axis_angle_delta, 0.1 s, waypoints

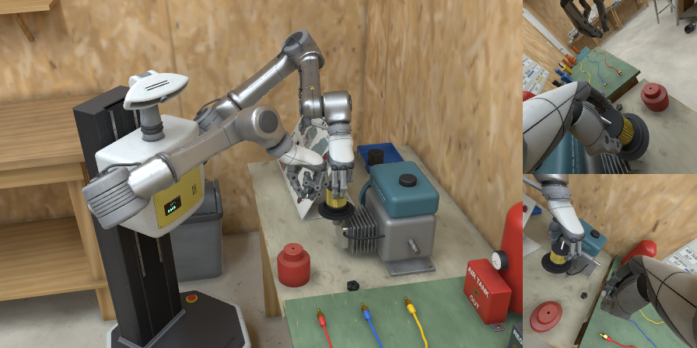R 602 -65 328, 0 0 -100, 78 63 0, 7, tips 16 37 134, 27 59 136, 7 60 135, -11 46 60. L 582 145 222, 0 0 -100, -56 83 0, 51, tips 13 -14 134, 26 -81 136, 7 -81 135, -11 -47 60. Base. Camera 1143 -1070 1045, -48 72 -50, 85 53 -5

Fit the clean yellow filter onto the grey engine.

right position: 0.0 0.0 0.0; rotation: -0.27 -0.61 -0.75 0.6; gripper: 0.0; thumb: -0.4 1.6 -0.5; index: -0.2 -0.9 -0.3; middle: -0.1 -0.7 -0.3; ring: 0.0 0.0 0.0
left position: 0.0 0.0 -0.8; gripper: 3.5; thumb: -0.3 -1.9 -0.3; index: -0.1 1.0 -0.2; middle: 0.1 0.9 -0.3; ring: 0.0 0.0 0.0
base: 0.0 0.0 0.0
